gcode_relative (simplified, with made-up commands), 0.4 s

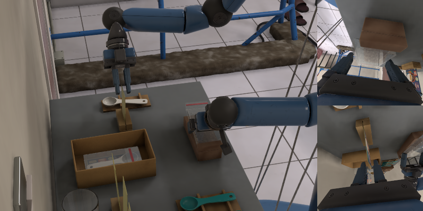R 606 -167 132, 9 70 -71, -100 9 -3, 22. L 393 -5 61, -10 -67 -74, 99 -15 0, 94. Base. Camera 875 1126 1025, -23 -78 -59, -96 29 -1

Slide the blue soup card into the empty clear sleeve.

T1 G91 G1 X0.5 Y-0.3 Z-1.9 A0.0 B0.0 C0.0 S0.0
T2 G91 G1 X0.4 Y-0.2 Z-4.1 A0.0 B0.0 C0.0 S80.0
